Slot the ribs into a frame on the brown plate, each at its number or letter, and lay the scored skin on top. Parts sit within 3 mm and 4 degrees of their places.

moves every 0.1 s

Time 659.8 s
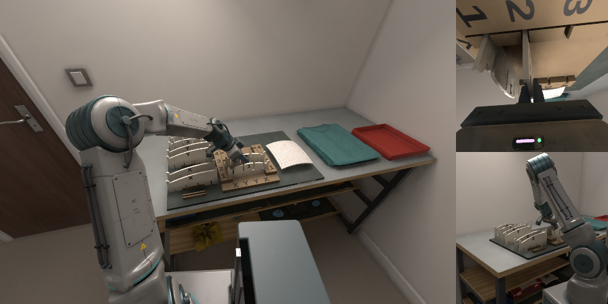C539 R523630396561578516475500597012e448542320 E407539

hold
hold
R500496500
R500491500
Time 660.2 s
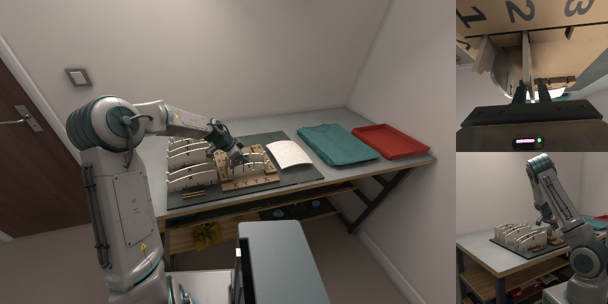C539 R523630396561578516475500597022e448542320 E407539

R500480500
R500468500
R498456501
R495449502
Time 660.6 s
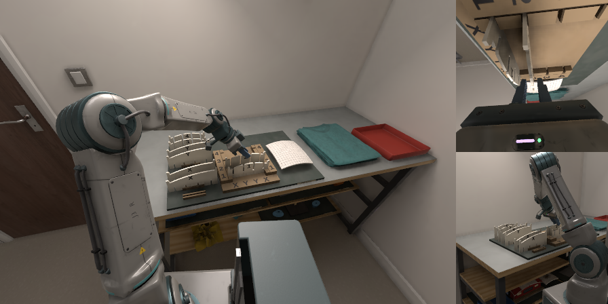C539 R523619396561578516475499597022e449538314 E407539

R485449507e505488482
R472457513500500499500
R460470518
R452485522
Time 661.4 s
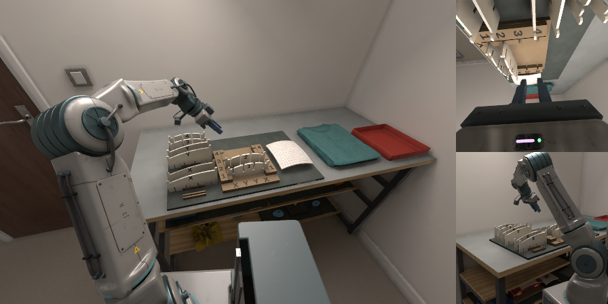C539 R491600410562576516475500597022e440541314 E407539

R448500524
R447500524500500499500
R449504523
R451510523501500499500
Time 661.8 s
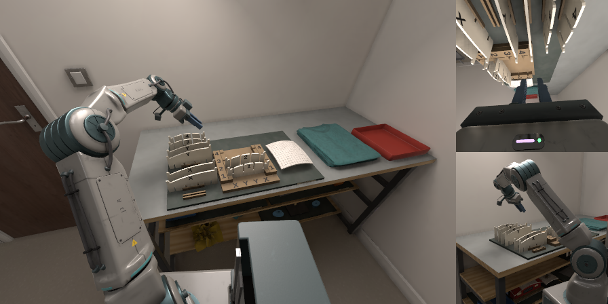C539 R469600419564576516475500597022e431550322 E407539

R458520520
R467532515500500499500
R479542509
R489547505
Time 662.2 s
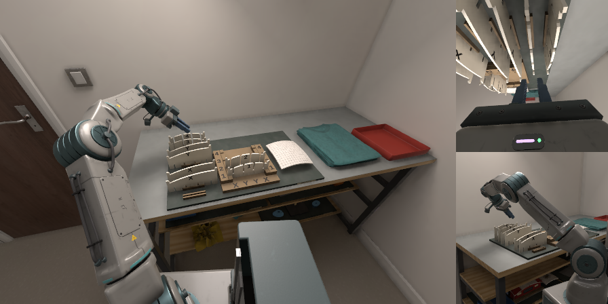C539 R455612426565575516476500597022e425561328 E407539

R496545501
R499541500
R500533500e497508504
R501524500
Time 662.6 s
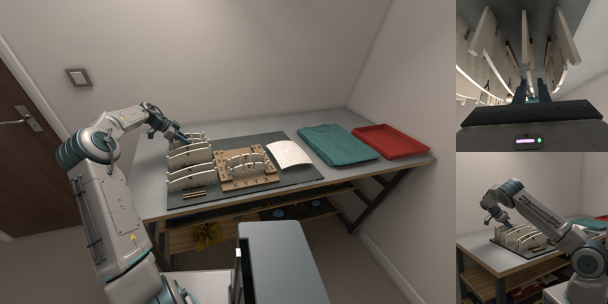C539 R454629426565575516475500597022e421566330 E407539

R501513500
hold
hold
hold
hold
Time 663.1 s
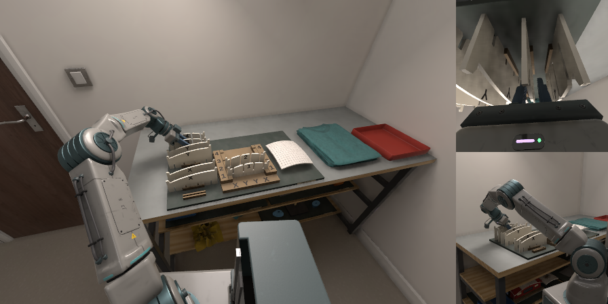C539 R454632426564575516475500597022e421567331 E407539

hold
R500500499500500500478
hold
R500500500
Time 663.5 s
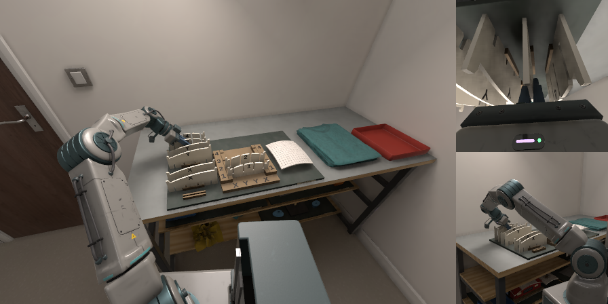C539 R454632426564575516475500597004e421567331 E407539

hold
hold
hold
R500497500
R500491499
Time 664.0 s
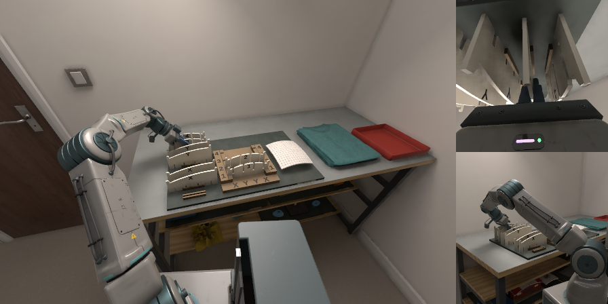C539 R454632426564575516475500597005e421567331 E407539

R500481499
R500470500
R502459500
R504450499
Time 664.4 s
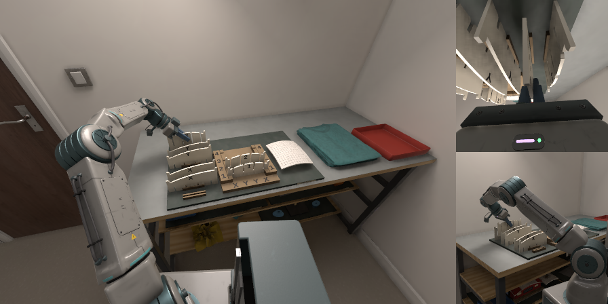C539 R454621426564575516475500597005e423563329 E407539

R512448496
R524452493
R538465489
R548481486
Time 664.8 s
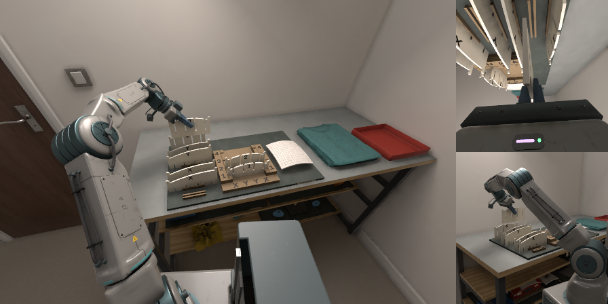C539 R463602423564575516475500597005e429555326 E407539

R553494484
R555500484
R556502484
R556502484
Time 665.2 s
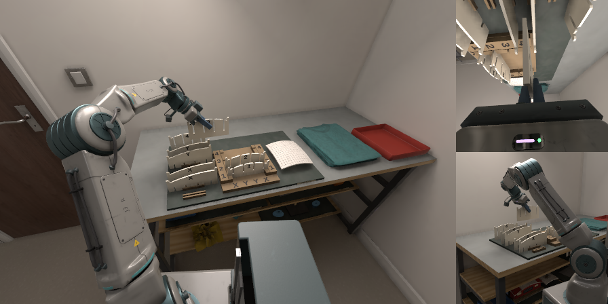C539 R486601417564575516476500597005e437547321 E407539

R555503484
R555504483
R552510484e521491496
R547519486
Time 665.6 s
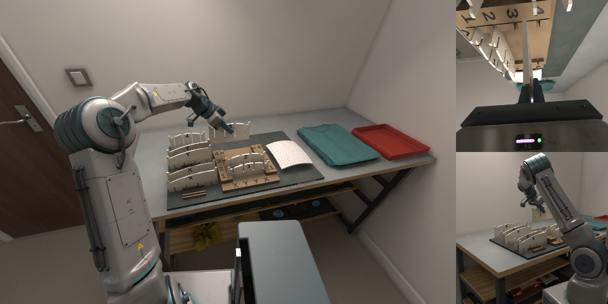C539 R508603411564575516476500597005e445542319 E407539

R536529490
R523536494
R512534496
R505524498
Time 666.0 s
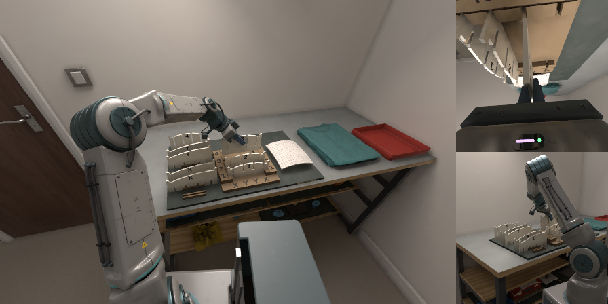C539 R520616408565575516476500597005e447544322 E407539

R501513499
hold
hold
hold
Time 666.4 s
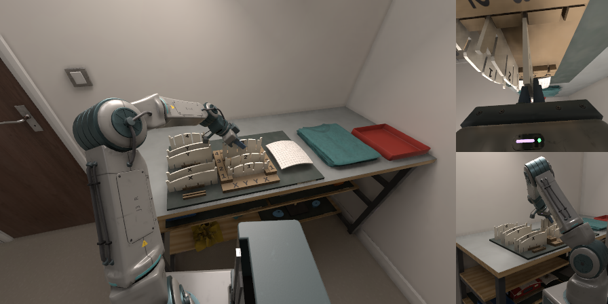C539 R520620408564575516476500597005e447545323 E407539

hold
hold
R500503500
R501506500
R501509500
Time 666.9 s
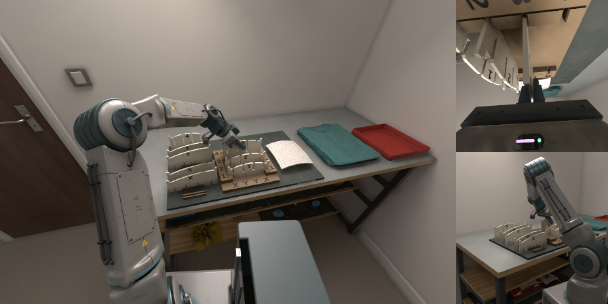C539 R520621408565575516475500597005e447545324 E407539

R500510500
R500511500
R500512500
R500512500
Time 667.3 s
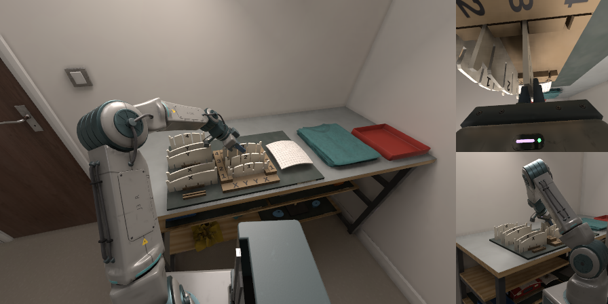C539 R520626408565575516476500597005e446547325 E407539

R500510500
R500506500
hold
hold
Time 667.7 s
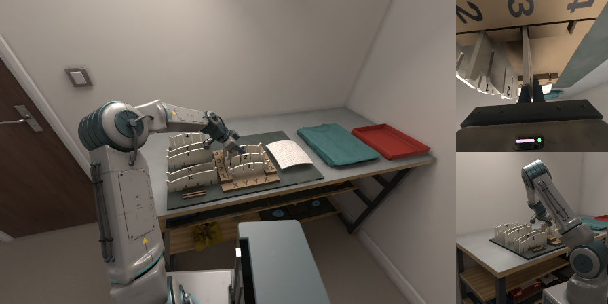C539 R520628408564575516475500597005e445548326 E407539

R500501500500500500517
hold
hold
hold
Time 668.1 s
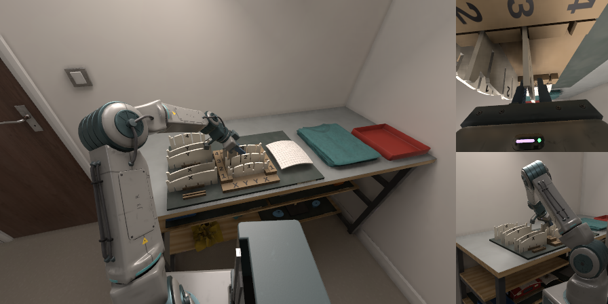C539 R520628408565575517475500597022e445548326 E407539

R500497500
R500491500
R500481500
R500468500
